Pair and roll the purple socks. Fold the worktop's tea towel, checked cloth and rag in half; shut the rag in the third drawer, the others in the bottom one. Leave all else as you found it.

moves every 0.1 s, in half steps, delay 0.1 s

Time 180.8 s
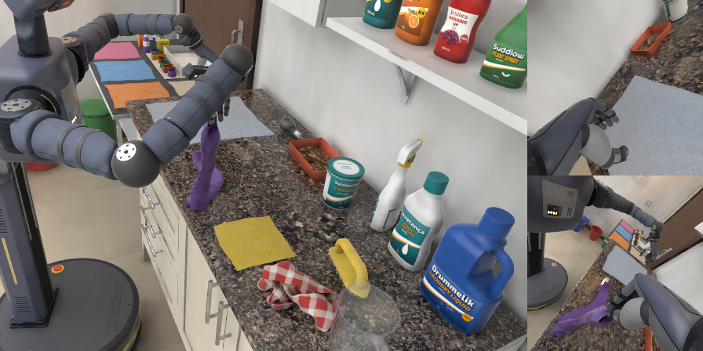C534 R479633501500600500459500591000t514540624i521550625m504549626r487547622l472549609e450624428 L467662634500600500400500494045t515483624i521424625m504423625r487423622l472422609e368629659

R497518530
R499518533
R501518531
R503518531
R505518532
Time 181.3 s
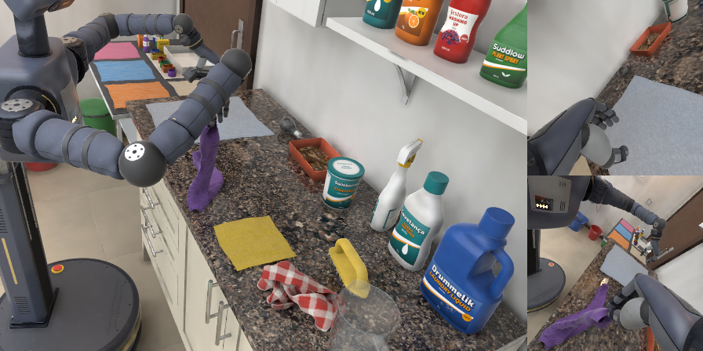C534 R479638509500600500459500591000t514540624i521550625m504549626r487547622l472549609e452626431 L467662634500600500400500494045t515483624i521424625m504423625r487423622l472422609e368629659

R507518532
R507520532
R505520532e506504518
R504520528e507500516
R504520528 Le498498500
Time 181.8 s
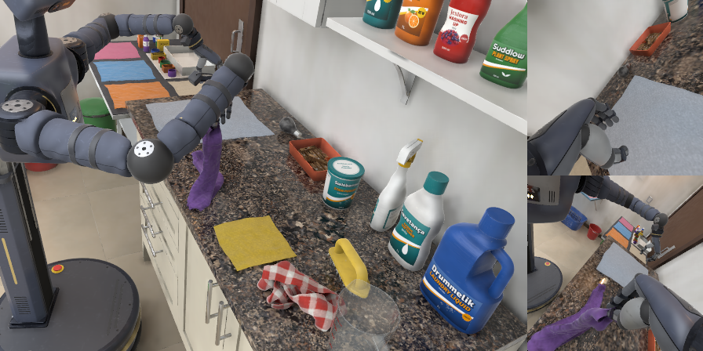C534 R481643518500600500459500591000t514540624i521550625m504549626r487547622l472549609e455627438 L467662634500600500400500495045t515483624i521424625m504423625r487423622l472422609e368629659

R502522527
R502526527
R504522528
R502526525
R502524525e503506513
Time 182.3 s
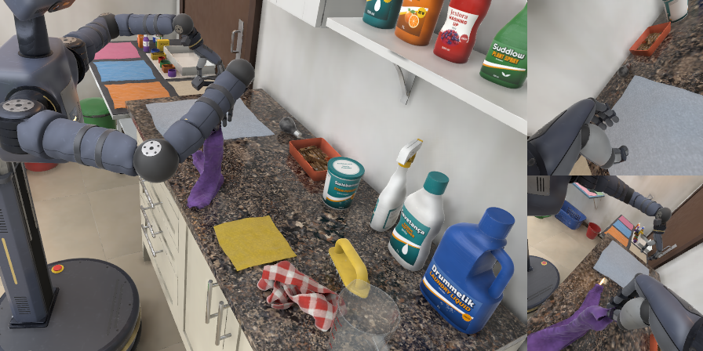C534 R482649525500600500459500591000t514540624i521550625m504549626r487547622l472549609e456630442 L467662634500600500400500494045t515483624i521424625m504423625r487423622l472422609e368630659

R502524525e504506511
R500526525e503506513
R500530525
R503528523
R503530523
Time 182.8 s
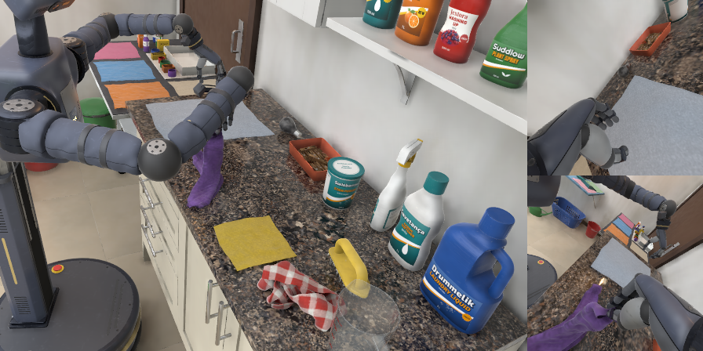C534 R482657532500600500459500591000t514540624i521550625m504549626r487547622l472549609e457632446 L467662634500600500400500494045t515483624i521424625m504423625r487423622l472422609e368629659

R501528523
R499528520
R501518513
hold
hold
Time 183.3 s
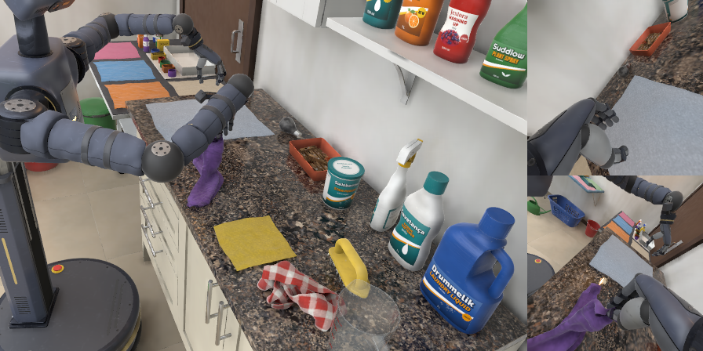C534 R483663537500600500459500591000t514540624i521550625m504549626r487547622l472549609e458636450 L467662634500600500400500494045t515483624i521424625m504423625r487423622l472422609e368629659

hold
hold
R494510509498500500500
R490522518496500499500
R486528523494500499500
R486526523493500496500
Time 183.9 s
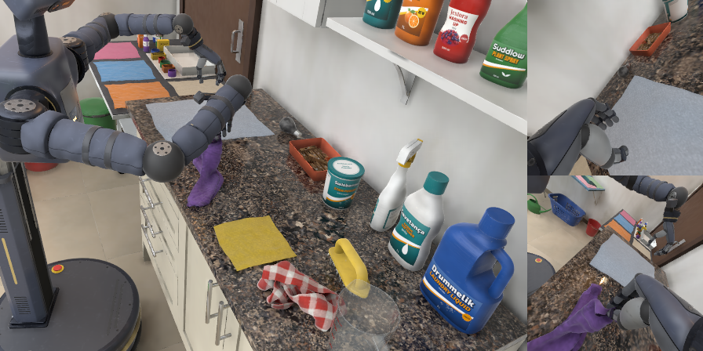C534 R481666539501600498459502591000t514540624i521550625m504549626r487547622l472549609e458636452 L467662634500600500400500494045t515483624i521424625m504423625r487423622l472422609e368629659

R484524523493500496500
R484524523491500496500
R484526523491500496500
R484526523489500493500
R484526523489500493500
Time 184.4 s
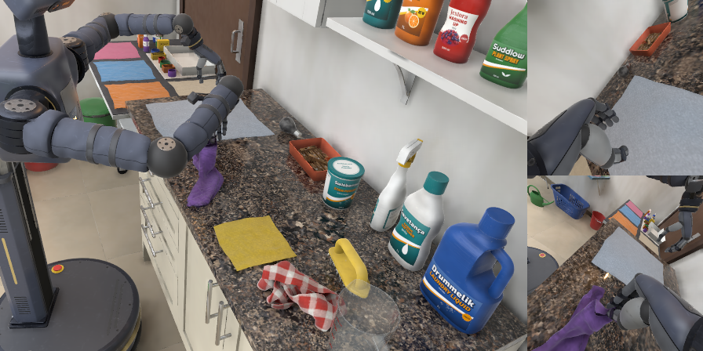C534 R477673545505599489459512591000t514540624i521550626m504549626r487547622l472549609e459637459 L467662634500600500400500494045t515483624i521424625m504423625r487423622l472422609e368629659

R484524525489500493500
R484524523487500495500
R484524523487500495500e502488535
R484526523485500492500
R484524523483500492500
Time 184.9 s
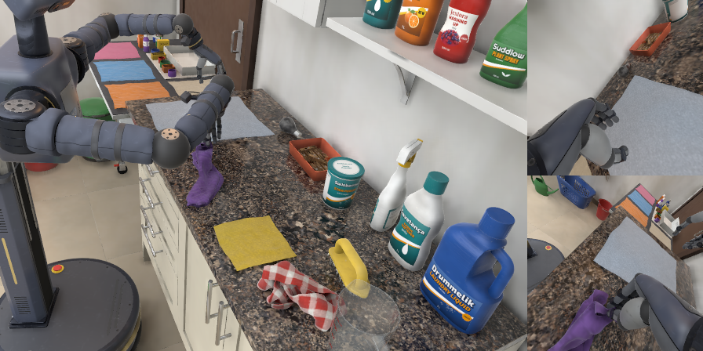C534 R474680551510597478460524589000t514540624i521550626m504549626r487547622l472549609e459636465 L467662634500600500400500494045t515483624i521424625m504423625r487423622l472422609e368630659

R482524525481500492500
R480524524479500491500
R480526524479500491500
R482524523480500489500
R489514512487500493500
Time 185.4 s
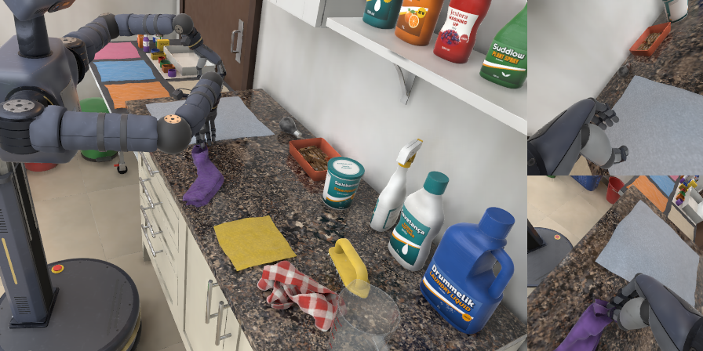C534 R469686557517590461463543583000t514540624i521550626m504549626r487547622l472549609e458634478 L467662634500600500400500494045t515483624i521424625m504423625r487423622l472422609e368630659

R495504503
hold
hold
Rt505534482
Rt504525488i498486493m500494495r500503500l499503500
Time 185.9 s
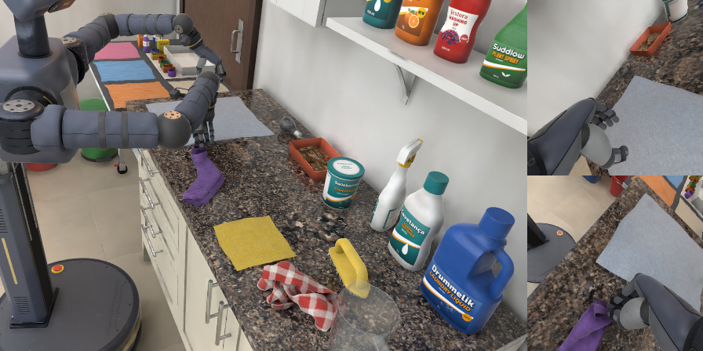C534 R468687557519588458464547581000t514540624i521550626m504549626r487547622l472549609e458633482 L467662634500600500400500495045t515483624i521424625m504423625r487423622l472422609e368630659

Rt502507496i499500498m500504498r500510501l501506500
Rt501494500i500510500m500510499r500509500l499513501
Rt501490501i501513501m501511500r500512500l500510500
Rt501489502i500509500m501509500r500507499l500506500
Rt500494501i500504500m500504500l501504499
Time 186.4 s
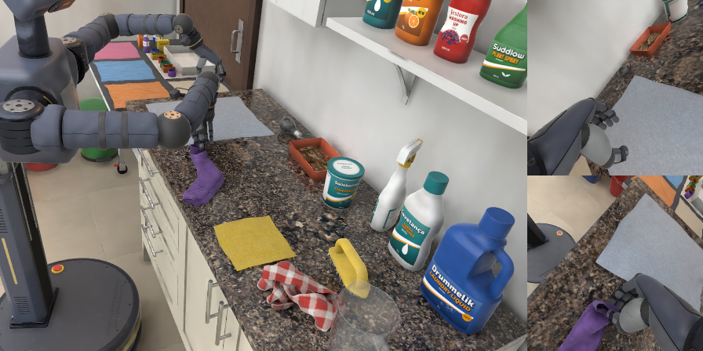C534 R468687557519589458464547581014t515533624i521563626m504561625r487560622l472561609e458633482 L467662634500600500400500494045t515483624i521424625m504423625r487423622l472422609e368630659

Rt500499500i500499499
Rm500499500l500502500
Rm500499500
Ri500499500
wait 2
R496492509
R490482516
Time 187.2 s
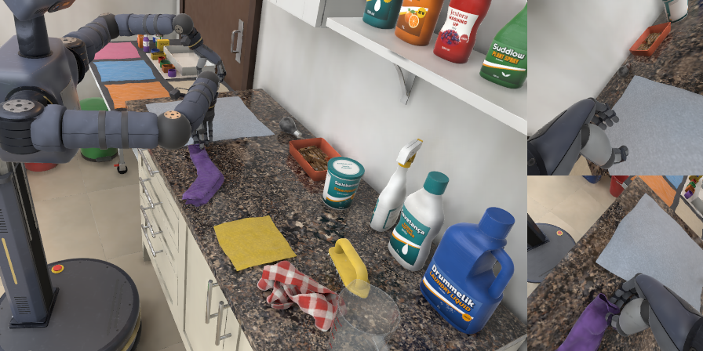C534 R468687558519588458464547581014t515532624i521561625m504561625r487562621l472564609e458633482 L467662634500600500400500494045t515483624i521424625m504423625r487423622l472422609e368630659

R490478518
R490476516
R493476511
R497476503
R498476500502500500500
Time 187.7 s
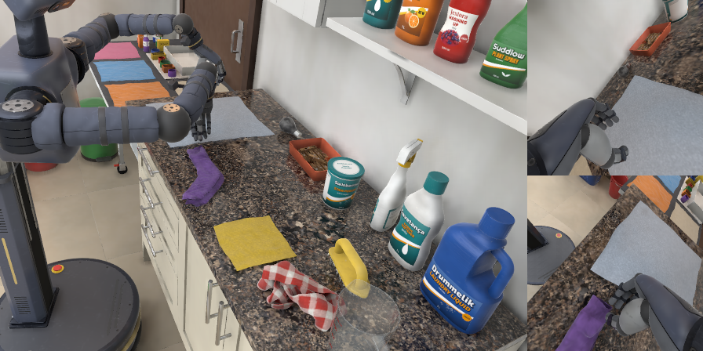C534 R466681562519588458464547581014t515532624i521561625m504561625r487562621l472564609e457631486 L467662634500600500400500494045t515483624i521424625m504423625r487423622l472422609e368630659

R499474498506500501500
R501472494507502504500
R502472490511504505500e506488475
R503472486513504507500
R503474486515504508500
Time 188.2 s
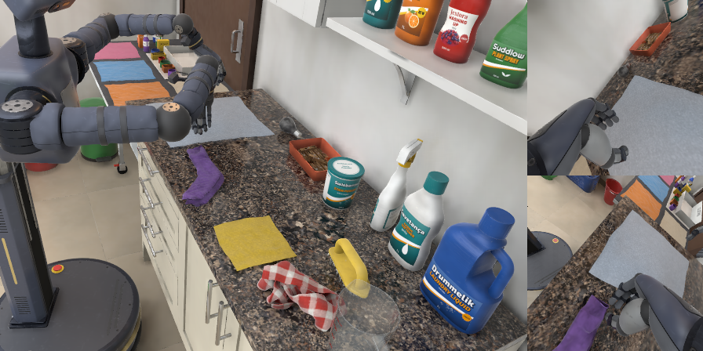C534 R466674561516592464464540584014t515532624i521561625m504561625r487562621l472564609e458628482 L467662634500600500400500494045t515483624i521424625m504423625r487423622l472422609e368630659

R500484490
R501496496504502501500
hold
R500500500500500500500
R501498494502500500500t500495500i500505500m500505500r500505500l500505500
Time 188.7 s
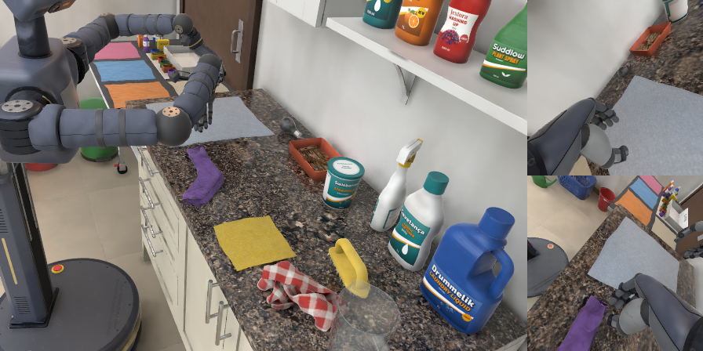C534 R466672559513594469465534587014t515532624i521561625m504561625r487562621l472564609e458628477 L467662634500600500400500494045t515483624i521424625m504423625r487423622l472422609e368630659

R506490473509508504500t500487500i500513500m500513500r500513500l500513500
R514484450517514506500t500479500i500521500m500516500r500520500l500519500
R515482436523518507500t500480500i500520500m500520500r500516501l499519500
R514484433523518507500r500513500l500512500
R511488435523518507500m500508500
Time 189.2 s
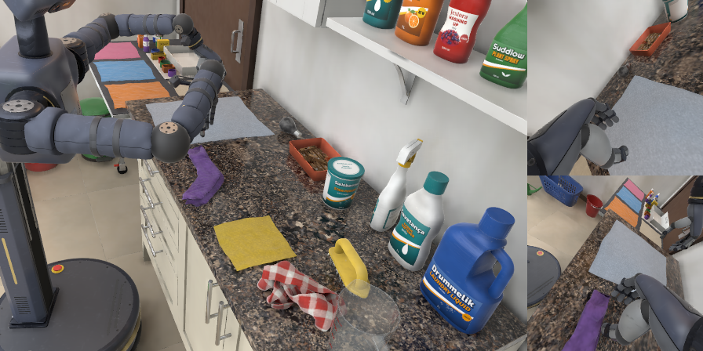C534 R469668547505598483474518595059t515510624i521584625m504583625r487582622l472586609e459632458 L467662634500600500400500495045t515483624i521424625m504423625r487423622l472422609e368630659

R510490439521518507500l501502500e485520406
R508494438521520505500e479516407
R507496436522520503500e471522405
R505498435520520503500
R504500437520518503500
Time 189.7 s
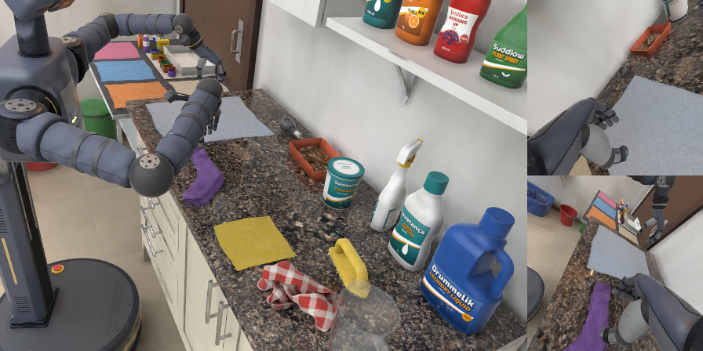C534 R471666531500600502492498600063t515508624i521585625m504585625r487586622l472588609e453638433 L467662634500600500400500495045t515483624i521424625m504423625r487423622l472422609e368629659

R504504439520520501500
R502506439520520501500
R499508436518520500500
R497512436519520498500
R494516437519522498500
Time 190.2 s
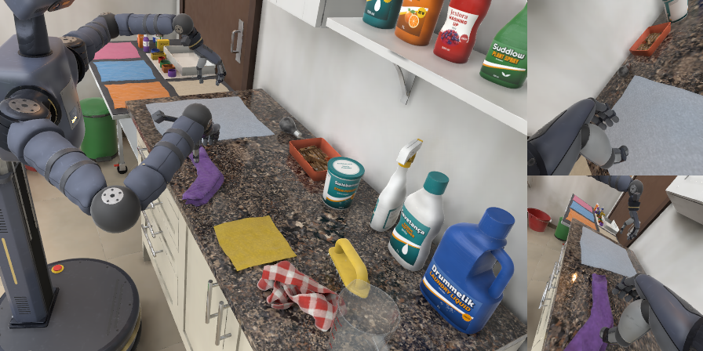C534 R471668515503598521510479597063t515508624i521586625m504585625r487586622l472588609e438644411 L467662634500600500400500494045t515483624i521424625m504423625r487423622l472422609e368629659

R492520437519522498500
R492522439519522496500
R490524438517522496500
R488528438517522496500
R487528441515522495500
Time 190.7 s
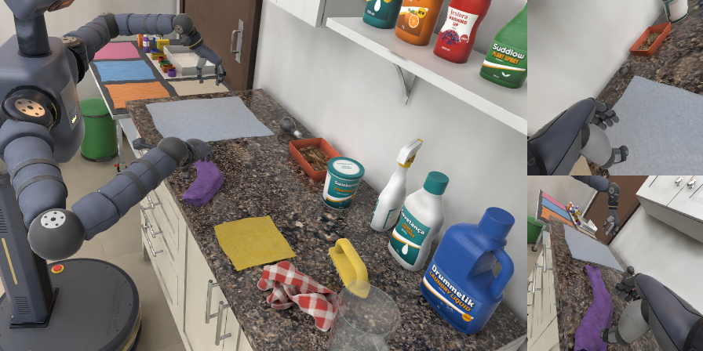C534 R469674499512593536529462588063t515508624i521586625m504585625r487586622l472588609e415645393 L467662634500600500400500494045t515483624i521424625m504423625r487423622l472422609e368629659

R490518463511514496500
hold
R502502500
hold
R500502498496500501500
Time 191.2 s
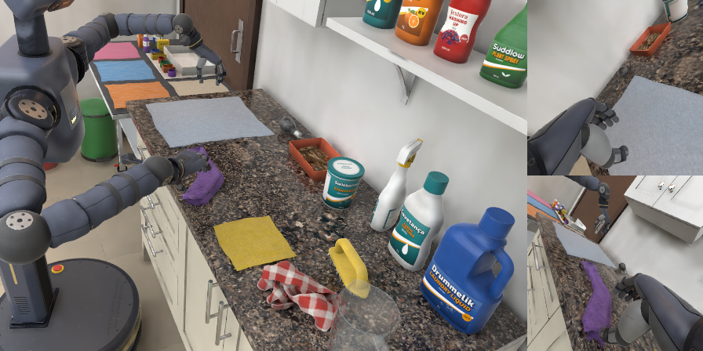C534 R468677495516590540533457584063t515508624i521586625m504585625r487586622l472588609e408643390 L467662634500600500400500494045t515483624i521424625m504423625r487423622l472422609e368629659

R500514492485496505500
R503526488473492510500
R505532489469492511500
R504532491471492510500e533502516
R501532494477496509500
